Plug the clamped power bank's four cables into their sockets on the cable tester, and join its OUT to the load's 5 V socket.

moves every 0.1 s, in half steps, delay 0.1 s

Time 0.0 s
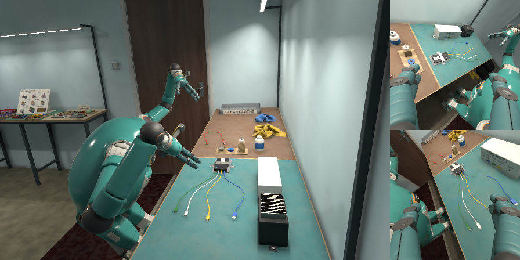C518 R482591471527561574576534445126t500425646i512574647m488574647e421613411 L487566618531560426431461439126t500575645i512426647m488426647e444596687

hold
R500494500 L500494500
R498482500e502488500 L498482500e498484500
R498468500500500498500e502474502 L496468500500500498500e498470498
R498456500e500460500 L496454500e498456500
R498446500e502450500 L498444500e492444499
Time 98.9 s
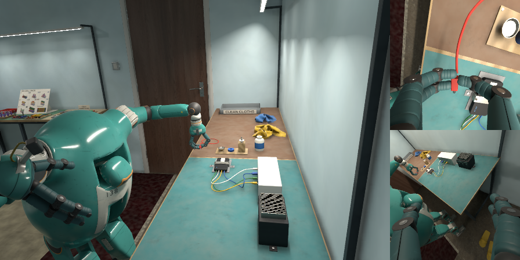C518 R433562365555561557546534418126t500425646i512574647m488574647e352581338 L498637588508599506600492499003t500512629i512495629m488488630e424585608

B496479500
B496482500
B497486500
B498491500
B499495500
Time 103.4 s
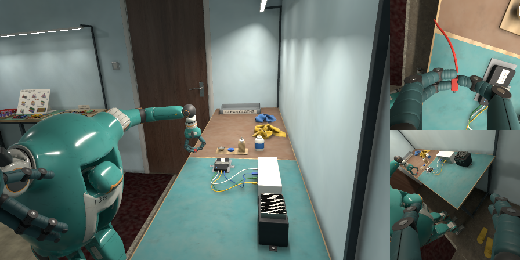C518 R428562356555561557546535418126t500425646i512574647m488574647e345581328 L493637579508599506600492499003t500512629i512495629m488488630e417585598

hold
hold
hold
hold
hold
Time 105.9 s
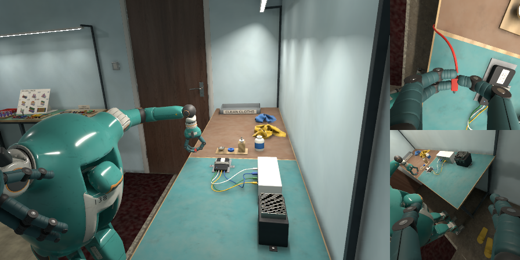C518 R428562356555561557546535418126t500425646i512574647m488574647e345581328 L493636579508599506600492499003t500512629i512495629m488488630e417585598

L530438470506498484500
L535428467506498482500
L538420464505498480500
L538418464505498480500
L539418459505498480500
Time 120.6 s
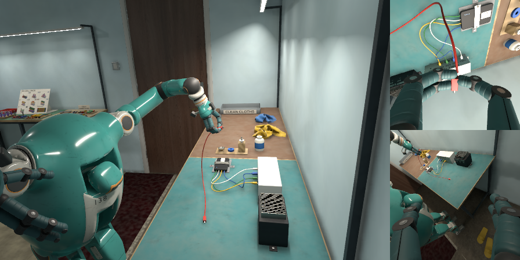C518 R427561356555561557546534418126t500425646i512574647m488574647e344580328 L522591522545589503544475586003t500512629i512495629m488489630e457552582

L499538478499502511500e540560488
L497544470497504511500e539560482
L496540468496506509500e531542482
L495530470498506509500e521520486
L496522476499504506500e518508487
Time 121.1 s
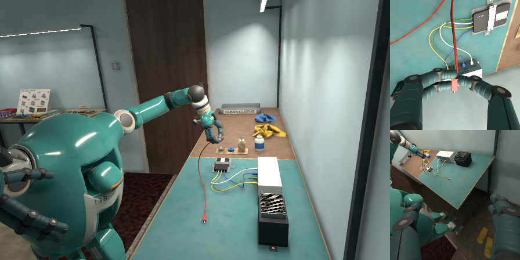C518 R428561356555561557546534418126t500425646i512574647m488574647e344581328 L521601515538593499549481585003t500512629i512495629m488489630e464564580

L498520482499502506500e512502491
L499512486499502504500e509502494
L498502492498502500500e501496498
L497508497
hold
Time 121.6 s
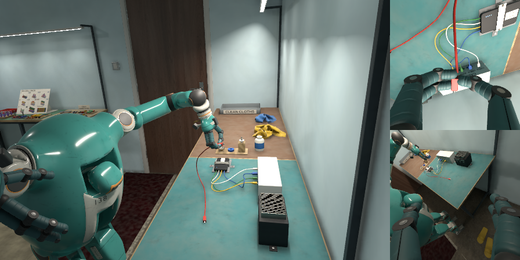C518 R428562356555561557546535418126t500425646i512574647m488574647e344581328 L520604511534594498552483584003t500512629i512495629m488489630e467565577

hold
hold
hold
L508520482499496504500
L515544461496490509500
L522564447495486512500
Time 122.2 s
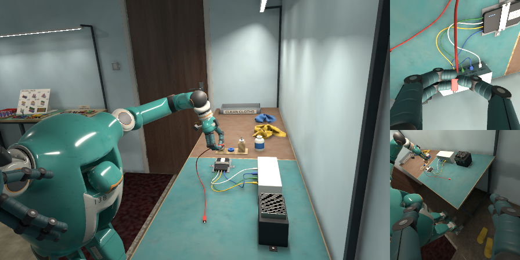C518 R427562356555561557546534418126t500425646i512574647m488574647e344580328 L521607508532595498550485585003t500512629i512495629m488489630e469567576

L526574440493484512500
L531582435492482516500
L536586438490480519500
L541586449489482521500
L544582460489484523500
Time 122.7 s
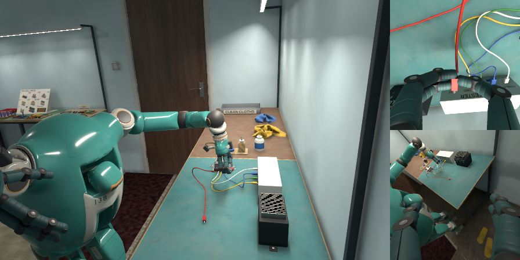C518 R428562356555561557546534418126t500425646i512574647m488574647e344580328 L529629492518598495537498593003t500512629i512495629m488489630e482585560

L542572471489486523500
L538560480491488521500
L532546488492490516500
L525532492493492512500
L514518497
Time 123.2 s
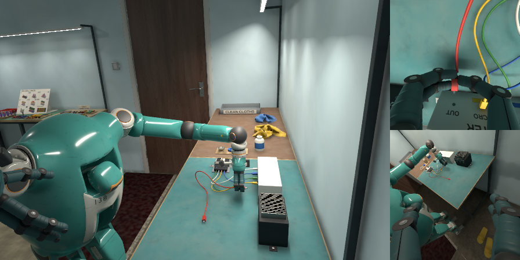C518 R428562356555561557546534418126t500425646i512574647m488574647e344580328 L539646485498599487524513596003t500512629i512495629m488489630e487595545

hold
hold
hold
hold
hold
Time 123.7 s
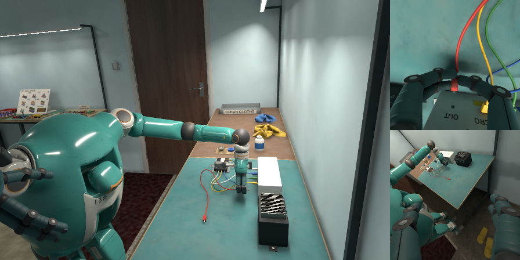C518 R428562356555561557546535418126t500425646i512574647m488574647e344580328 L540647485498599486524514596003t500512629i512495629m488489630e487595544

hold
hold
hold
hold
hold
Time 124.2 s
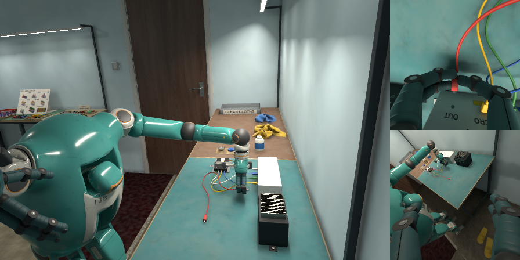C518 R428562356555561557546535418126t500425646i512574647m488574647e344580328 L540647485498599486524514596003t500512629i512495629m488489630e487595544

hold
L508502498506500501500
L514502497514500499500
L517500494516502496500
L517500494516502496500
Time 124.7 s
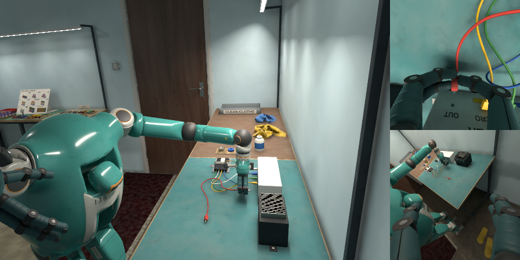C518 R428562356555561557546535418126t500425646i512574647m488574647e344580328 L542647485499600493524507597003t500512629i512495629m488489630e489595541

L513500495514500497500
L510500498510500498500
L506500499506500499500
hold
hold
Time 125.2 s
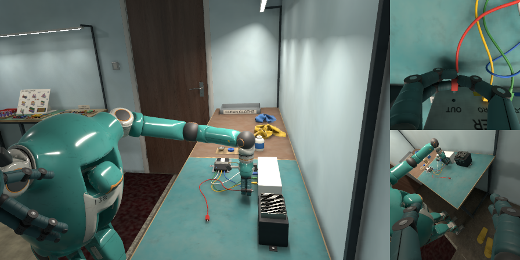C518 R428562356555561557546535418126t500425646i512574647m488574647e344580328 L545647484501600502525498597003t500512629i512495629m488489630e491593535

hold
hold
hold
hold
hold
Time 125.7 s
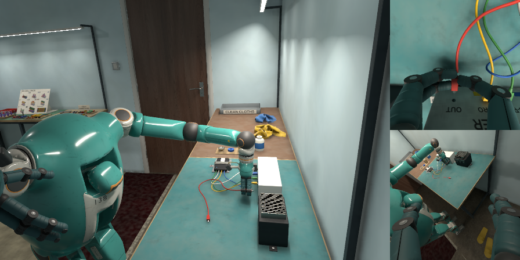C518 R428562356555561557546535418126t500425646i512574647m488574647e344580328 L545647484501600502525498597002t500512629i512495629m488489631e491593535

hold
hold
hold
L510500498
L516498496
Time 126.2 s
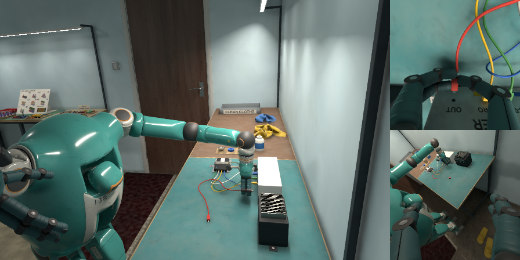C518 R428562356555561557546535418126t500425646i512574647m488574647e344580328 L545647484501600502525498597002t500512629i512495629m488489631e491593535

L515498494498500499500
L511500495
hold
L502500500
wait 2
L502500500
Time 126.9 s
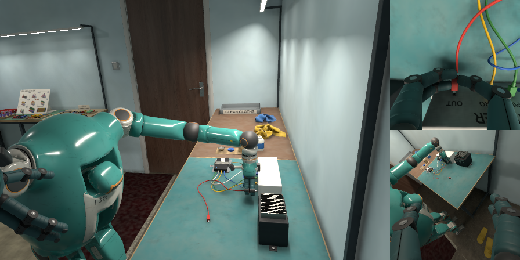C518 R428562356555561557546535418126t500425646i512574647m488574647e344580328 L548647483502600501525499597002t500512629i512495629m488489631e492592533

L506500499
L508500498
L512500497
L516500496
L516500496
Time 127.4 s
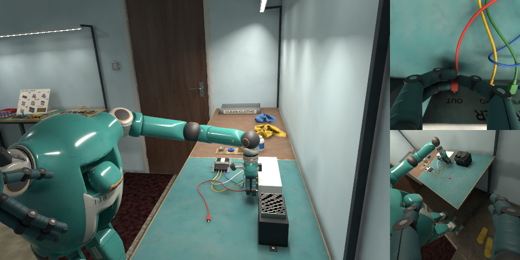C518 R427562356555561557546534418126t500425646i512574647m488574647e344580328 L550647483501600501524499597003t500512629i512495629m488489630e493592530

L516500496
hold
hold
L509502496
L511502495
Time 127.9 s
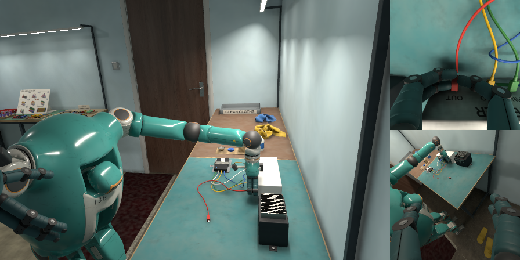C518 R427561356555561557546534418126t500425646i512574647m488574647e344580328 L551647482501600501524499597003t500512629i512495629m488489630e493591529

hold
L512502497500500500500
hold
hold
L504502499
hold
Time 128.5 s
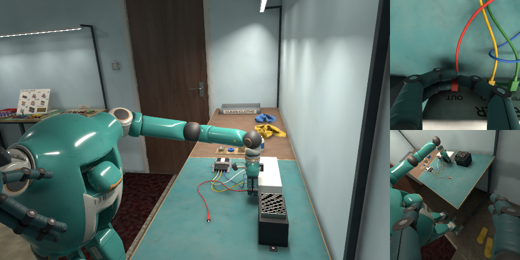C518 R427562356555561557546534418126t500425646i512574647m488574647e344580328 L551647482502600501525499597003t500512629i512495629m488489631e493591529

L500502498
L496502499
hold
hold
hold
Lt500484489i500511494m500515492
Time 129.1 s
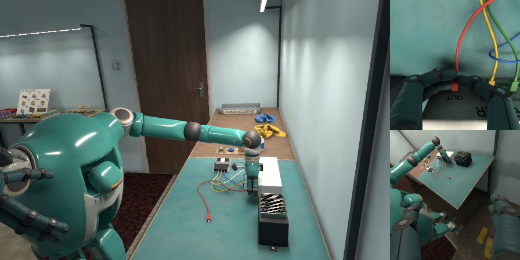C518 R428562356555561557546535418126t500425646i512574647m488574647e344580328 L551647482502600501524499597003t500512629i512495629m488489631e493591530

L498502500t500492495i500502498m500507496
Lt500503499i500491501m500498499
Lt500506500i500488501m500494500
Lt500507501i500488502m500494500
Lm500495501
Lt500502500i500497500m500498500
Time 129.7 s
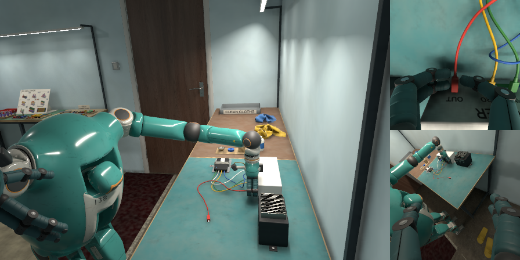C518 R428562356555561557546535418126t500425646i512574647m488574647e344580328 L550647482501600501525499597017t500518630i512484630m488484630e493592530

hold
Li500501500
L500498500
L500496500
L500494498
L496480499
L492454502
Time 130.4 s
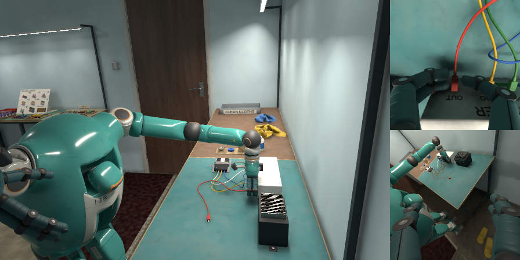C518 R428562356555561557546535418126t500425646i512574647m488574647e344580328 L551646482501600501525499597019t500519629i512483631m488482630e493591530

L479432505499500494500
L459420508497502486500
L443432502496516483500
L435460485499536486500
L434486473501550489500
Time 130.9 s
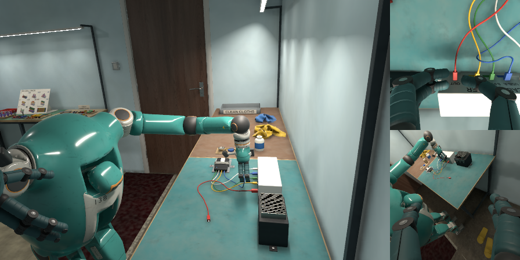C518 R427562356555561557546535418126t500425646i512574647m488574647e344580328 L542629483510599499529498596019t500519629i512483631m488482630e491586541

L440500465502556493500
L446506464503556497500
L450508463506556499500
L452510464506558499500
L452512462504558499500
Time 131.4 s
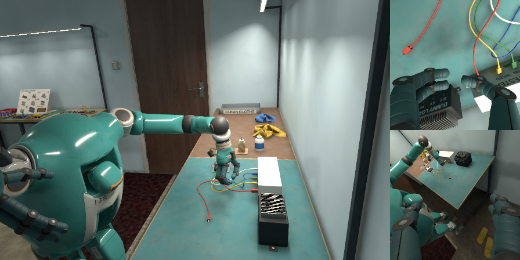C518 R428562356555561557546535418126t500425646i512574647m488574647e344580328 L526629474515599495571493570019t500519629i512483631m488482630e489587545

L450518463506556499500
L450522463506556501500
L451530461507554502500
L451540461508552506500
L455550466511544510500
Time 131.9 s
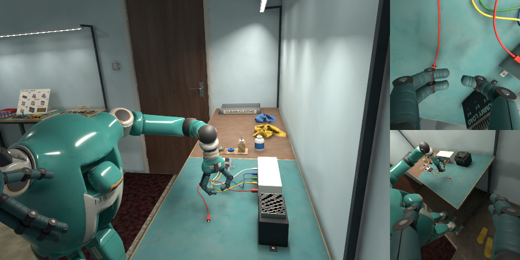C518 R427562356555561557546535418126t500425646i512574647m488574647e344580328 L512634464512599493597490523019t500519629i512483631m488482630e490590541

L464558472511534512500
L474558478509524512500
L480548484507514511500
L487530491506508507500
L495514497
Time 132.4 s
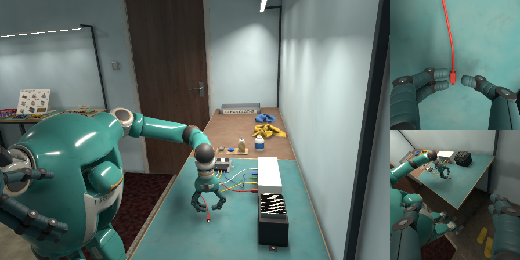C518 R428562356555561557546535418126t500425646i512574647m488574647e344580328 L503648457501600499600499493019t500519629i512483631m488482630e491596531

hold
hold
hold
hold
L501514496500494500500t500501500i500498500m500498500
L501526494498490499500
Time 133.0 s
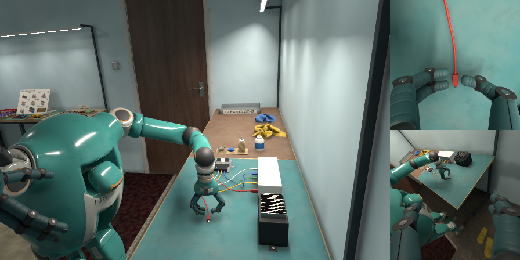C518 R428562356555561557546535418126t500425646i512574647m488574647e344580328 L502650457500600500600500491019t500519629i512483631m488482630e491597530

L501528496498492499500
L500522498t500501500
L500514500
hold
hold
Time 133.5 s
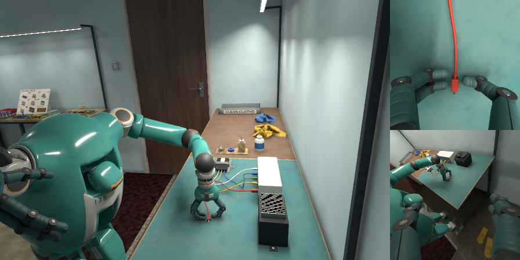C518 R427562356555561557546534418126t500425646i512574647m488574647e344580328 L502655456500600499600500497022t500520629i512481630m488481630e490600530

Lm500500501
Lt500500501
Li500499501
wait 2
Lt500495501i500504501m500504501
Lt500495500
L500506500i500505500m500505500
Lt500497500i500505500m500505500
Lt500497500i500505500m500505500
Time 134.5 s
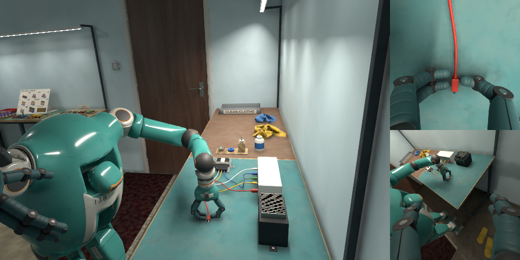C518 R427562356555561557546535418126t500425646i512574647m488574647e344580328 L502655456500600499600500496014t500516629i512485630m488484630e490600530

Li500505500m500505500
Lt500497500i500504500m500505500
L500508502t500502500i500504500m500499500
Li500504500m500499500
L500506502i500504500
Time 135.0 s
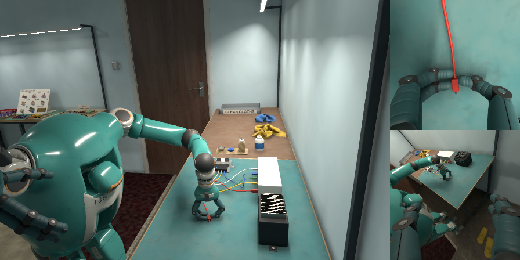C518 R427562356555561557546535418126t500425646i512574647m488574647e344580328 L502655456500600499600499497008t500514629i512490630m488488630e490600530

Li500504501
L502506501i500504501
Li500504501
Li500504501
Li500504501
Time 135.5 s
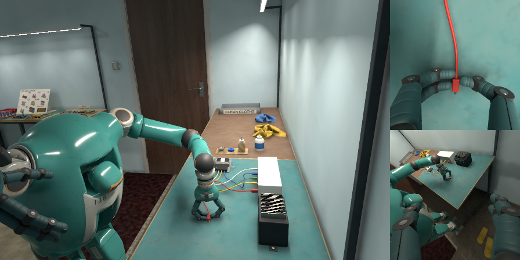C518 R427562356555561557546534418126t500425646i512574647m488574647e344580328 L502655456500600499600500497008t500516629i512493630m488488630e490600530

Li500505501
hold
Lt500498500i500501500
Lt500491496i500505497m500505498
Lt500485492i500510494m500511495
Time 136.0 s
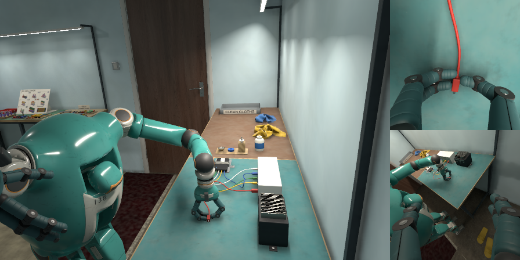C518 R427562356555561557546534418126t500425646i512574647m488574647e344580328 L502655456500600499600500497007t500516629i512495630m488488630e490600530

Lt500482488i500514491m500515492
hold
Lt500484490
Li500513492
hold
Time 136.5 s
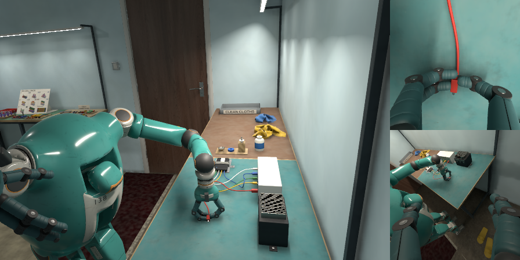C518 R427562356555561557546534418126t500425646i512574647m488574647e344580328 L502655456500600499600500496002t500511628i512496629m488488629e490600530

hold
L500496502
L500490502
L502482500
L500476500i500514491m500516492
L500472500
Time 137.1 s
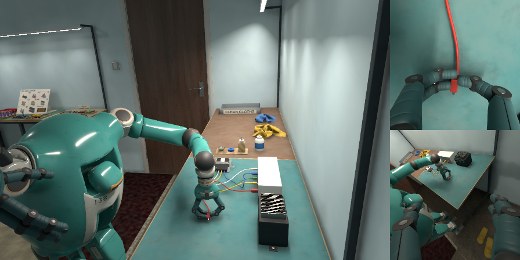C518 R428562356555561557546535418126t500425646i512574647m488574647e344580328 L502653456500600499600500497002t500511628i512496630m488488630e490599530

L500472500t500484489
L500482500i500514491
hold
hold
L507472494496486501500
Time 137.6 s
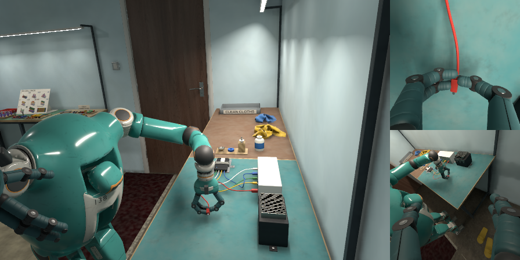C518 R428562356555561557546534418126t500425646i512574647m488574647e344580328 L502648456500600499600500497002t500511628i512497630m488488630e491597530

L516446490492470500500
L523440486490458502500
L529450485489450507500
L533464482490446511500
L535476481491444513500
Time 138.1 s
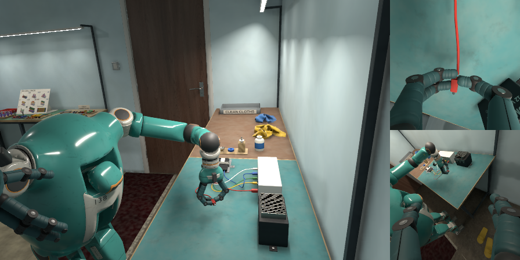C518 R427562356555561557546534418126t500425646i512574647m488574647e344580328 L509635452498600491593505536002t500511628i512497630m488488630e493593528

L536488481489444515500
L536496481489444515500
L536504481490446517500
L538510478490446517500
L540520478489446515500
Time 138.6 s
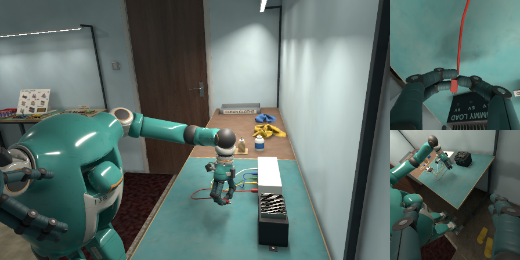C518 R427562356555561557546535418126t500425646i512574647m488574647e344580328 L518633447491598480565521573002t500511628i512497630m488488630e493594525

L540528478491448513500
L538538480492456510500
L536544481494464508500
L531546482495472505500
L523538486495478503500
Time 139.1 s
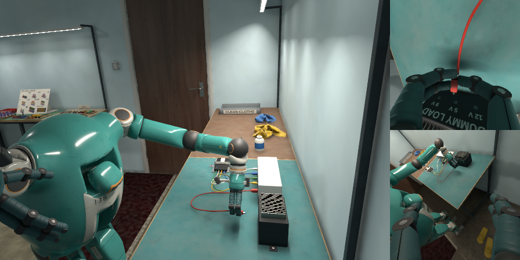C518 R428562356555561557546535418126t500425646i512574647m488574647e344580328 L529644440491595469525533591002t500511628i512497630m488488630e492599519

L513522493
L504506499500496500500
hold
hold
L500500500
hold
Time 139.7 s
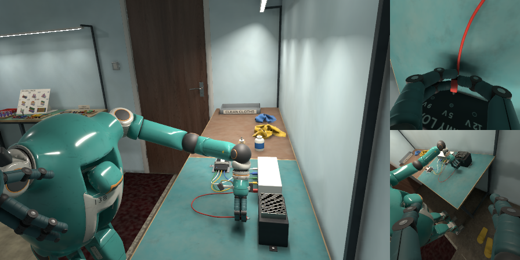C518 R428562356555561557546535418126t500425646i512574647m488574647e344580328 L531647439492594467520534592002t500511628i512497630m488488630e491601518

hold
L515498494
L530498488498500499500
L530500488
L521500493
L509500496
